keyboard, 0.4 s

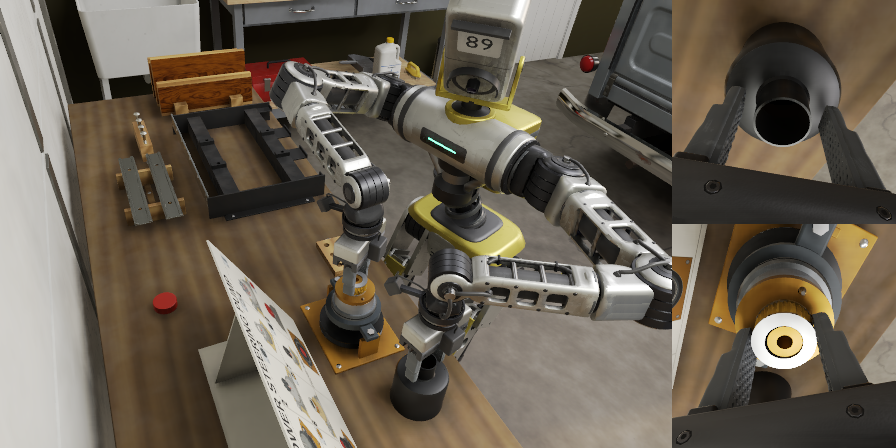R 78 689 696, 0 100 0, 49 0 87, 43. L 196 729 544, 0 100 0, 77 0 64, 56. Base. Camera 828, 4 63 78, 100 -6 0

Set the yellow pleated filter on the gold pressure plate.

R> r2 x4 L> f3
